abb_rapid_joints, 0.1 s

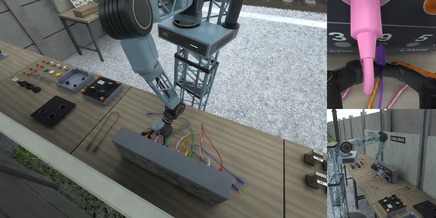R joints -16 75 16 122 29 -61 65, 577 227 49, 64 -1 -77, 19 -96 18, 0, tips 0 -14 156, 30 102 173, 0 9 158, -30 100 174. Torso joints 822. Camera 781 546 855, -43 -45 -78, -70 71 -3
MoveAbsJ [-16.0,75.3,16.1,122.2,29.4,-61.3,65.1], vmax, fine, tool0;
g_MoveTo 0.0;
Set_thumb [0.0,-13.6,155.6];
Set_index [30.3,102.4,173.0];
Set_middle [0.0,8.6,157.7];
Set_ring [-30.3,100.5,174.2];
Set_torso [822.0];

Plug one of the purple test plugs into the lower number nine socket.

MoveAbsJ [-15.9,75.2,16.1,120.4,30.0,-59.8,64.4], vmax, fine, tool0;
Set_thumb [0.0,3.2,147.0];
Set_index [30.3,97.4,175.0];
Set_middle [0.0,-16.6,141.1];
Set_ring [-30.3,98.5,175.4];
